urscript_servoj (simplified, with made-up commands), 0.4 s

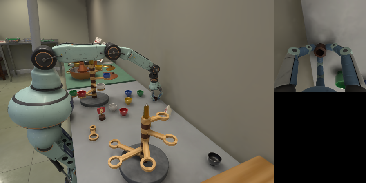R joints 1 76 38 0 51 -150, 712 -15 19, 14 0 -99, -84 53 -12, 33, tips 0 -24 147, 21 13 147, -21 12 147. Torso joints 301. Base. Camera 54 -1020 595, 40 82 -40, 90 -43 2
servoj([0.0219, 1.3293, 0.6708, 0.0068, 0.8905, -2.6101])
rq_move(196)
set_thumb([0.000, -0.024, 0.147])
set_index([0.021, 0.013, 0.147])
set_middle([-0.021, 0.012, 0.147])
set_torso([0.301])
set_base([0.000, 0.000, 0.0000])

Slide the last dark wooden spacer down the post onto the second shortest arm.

servoj([0.0374, 1.2248, 0.7896, 0.0051, 0.8851, -2.6106])
rq_move(227)
set_thumb([0.000, -0.015, 0.143])
set_index([0.011, 0.006, 0.141])
set_middle([-0.011, 0.006, 0.142])
